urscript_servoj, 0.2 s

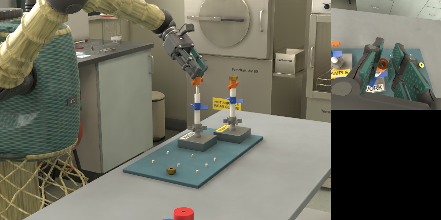R joints 129 21 72 119 74 95 116, 689 12 274, 72 -32 -61, -40 -91 0, 19. Torso joints 493. Camera 1335 -1635 627, -41 87 -27, 91 42 -1
servoj([2.2453, 0.3641, 1.2586, 2.0687, 1.2899, 1.6517, 2.0322])
rq_move(211)
set_torso([0.493])

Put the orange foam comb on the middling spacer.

servoj([2.2349, 0.3614, 1.2481, 2.0765, 1.2774, 1.6475, 2.0476])
rq_move(255)
